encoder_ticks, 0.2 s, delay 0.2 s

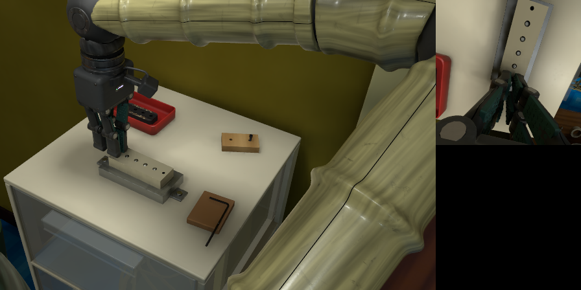R joints 129 20 76 118 -56 -75 2, 499 103 934, -1 0 -100, -100 4 1, 5. Torso joints 418. Camera 15 -325 1446, 71 33 -63, 47 -88 7
3515,2274,2913,3396,1408,1198,2066,5,418

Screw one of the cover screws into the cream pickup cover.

3619,2247,2797,3392,1486,1287,2605,0,418
